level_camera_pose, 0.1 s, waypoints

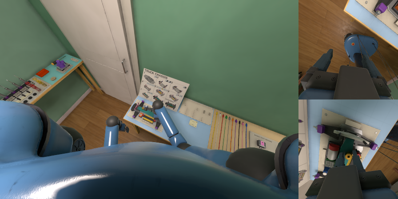R 58 838 305, -1 100 0, 4 0 -100, 28. L -224 823 185, 0 100 0, 99 0 -11, 94. Base. Camera 1727, 0 87 50, 100 0 0
R515710326499600500504500400028 L444706296500600500599500489094 B500500500

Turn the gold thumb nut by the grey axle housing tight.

R515710326500600499569500428028
